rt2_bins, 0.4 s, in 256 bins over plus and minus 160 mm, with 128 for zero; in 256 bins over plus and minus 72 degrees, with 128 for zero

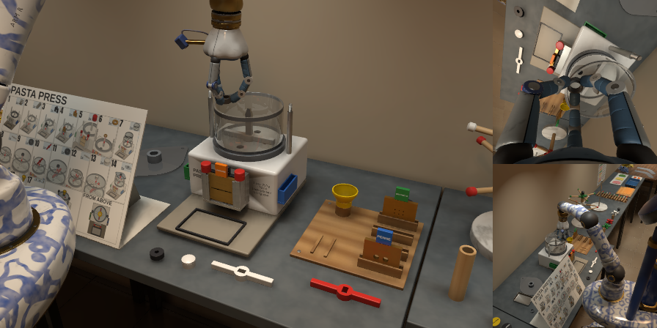R 454 -309 280, -1 5 -100, 96 -29 -3, 19, tips 0 -16 146, 15 9 145, -16 9 145. Base. Camera -490 -583 654, 85 21 -48, 23 -97 -2

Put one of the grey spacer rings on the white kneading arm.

0 170 106 116 128 128 133 248 128 128 128 128 128 128 128 128 128 128 128 128
